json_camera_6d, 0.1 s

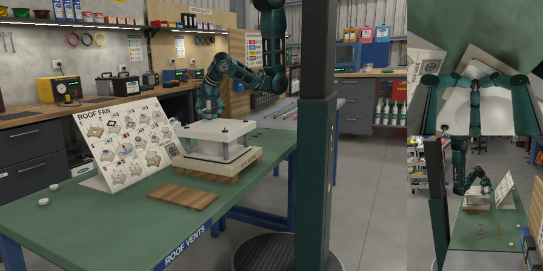R 27 -66 1269, 6 96 26, 83 10 -54, 17, tips 0 -17 135, 14 8 135, -15 8 135. Base. Camera 1233, -6 -96 -26
{"arm": {"position": [0.027, -0.066, 1.269], "rotation": [0.548, -0.247, 0.799, 0.835, 0.098, -0.542], "gripper": 0.017, "thumb": [0.000, -0.017, 0.135], "index": [0.014, 0.008, 0.135], "middle": [-0.015, 0.008, 0.135]}, "base": [0.000, 0.000, 0.000]}

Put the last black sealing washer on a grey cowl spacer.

{"arm": {"position": [0.027, -0.065, 1.269], "rotation": [0.548, -0.247, 0.799, 0.835, 0.098, -0.542], "gripper": 0.023, "thumb": [0.000, -0.019, 0.135], "index": [0.017, 0.010, 0.135], "middle": [-0.018, 0.010, 0.135]}, "base": [0.000, 0.000, 0.000]}
